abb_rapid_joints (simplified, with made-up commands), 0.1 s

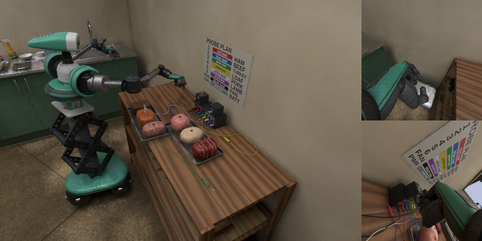R joints 94 58 -92 79 22 -92 73, 595 -541 177, -5 -57 -82, 53 -71 46, 0, tips 21 44 80, 18 48 125, 6 43 74, -10 40 66, -23 39 60. L joints 53 61 -27 117 64 -74 73, 538 210 244, 17 -57 -81, -94 -33 3, 11, tips 18 -29 106, 17 -66 108, 6 -44 74, -10 -40 66, -22 -40 59. Torso joints 264. Base. Camera -492 -1502 905, 60 55 -57, 67 -74 0
T_ROB_R: MoveAbsJ [93.8,57.8,-91.6,78.8,22.2,-91.9,73.3], v10, fine, tool0;
T_ROB_R: g_MoveTo 0.0;
T_ROB_R: Set_thumb [20.9,44.4,80.2];
T_ROB_R: Set_index [17.5,47.7,124.5];
T_ROB_R: Set_middle [6.0,43.4,74.1];
T_ROB_R: Set_ring [-10.3,40.2,66.4];
T_ROB_R: Set_little [-22.6,38.7,59.6];
T_ROB_L: MoveAbsJ [52.9,60.8,-26.6,116.8,64.3,-74.4,72.6], v10, fine, tool0;
T_ROB_L: g_MoveTo 11.1;
T_ROB_L: Set_thumb [17.5,-28.6,106.1];
T_ROB_L: Set_index [17.3,-65.9,108.2];
T_ROB_L: Set_middle [6.3,-43.5,73.9];
T_ROB_L: Set_ring [-9.7,-40.1,65.7];
T_ROB_L: Set_little [-21.6,-39.6,59.3];
Set_torso [263.9];
Set_base [0.0,0.0,0.0];

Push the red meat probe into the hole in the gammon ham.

T_ROB_R: MoveAbsJ [88.4,57.8,-90.1,73.3,21.7,-86.0,82.7], v300, fine, tool0;
T_ROB_R: Set_thumb [20.9,44.3,80.2];
T_ROB_R: Set_index [17.6,47.6,124.6];
T_ROB_R: Set_middle [6.0,43.4,74.0];
T_ROB_R: Set_ring [-10.3,40.2,66.3];
T_ROB_R: Set_little [-22.5,38.8,59.5];
T_ROB_L: g_MoveTo 11.3;
T_ROB_L: Set_index [17.1,-65.7,108.1];
T_ROB_L: Set_middle [6.2,-43.9,73.8];
T_ROB_L: Set_little [-21.4,-39.4,58.9];
Set_base [0.3,0.0,0.0];
